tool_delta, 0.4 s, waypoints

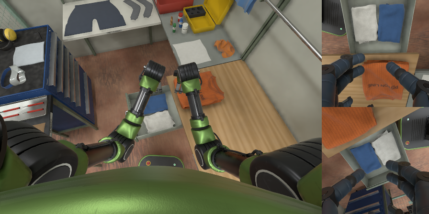R 101 705 441, -8 100 1, -12 0 -99, 34, tips 0 -26 146, 12 25 147, -12 25 147. L -18 707 450, 8 100 1, -15 0 99, 35, tips 0 27 146, 12 -25 147, -12 -25 147. Base. Head 3 66. Camera 1824, 0 91 40, 100 0 0

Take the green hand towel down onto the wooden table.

R500500500501500499501t500499500i500500500m500500500 L500500500499500500501t500500500i500500500m500500500 B488492386
